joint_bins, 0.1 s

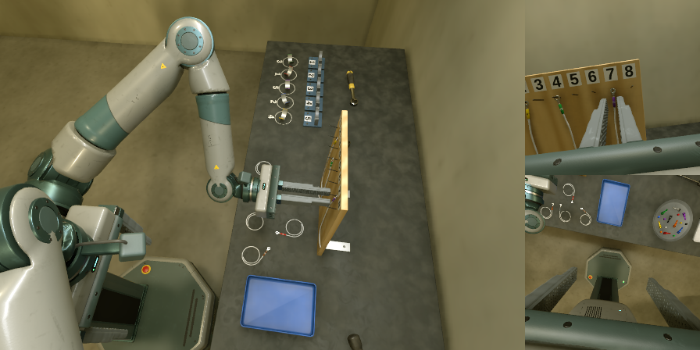R joints 118 10 -57 104 -51 115 -69, 362 0 1350, 0 0 -100, 0 -100 0, 128. L joints -57 139 31 133 -14 -81 -47, 701 259 1159, 100 -5 0, -5 -100 0, 18. Torso joints 719. Base. Camera 592 -57 1842, -7 47 -88, 100 8 -3

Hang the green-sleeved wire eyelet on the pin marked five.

128 128 128 128 128 128 128 255 132 122 124 128 123 133 128 35 128 128 128 128
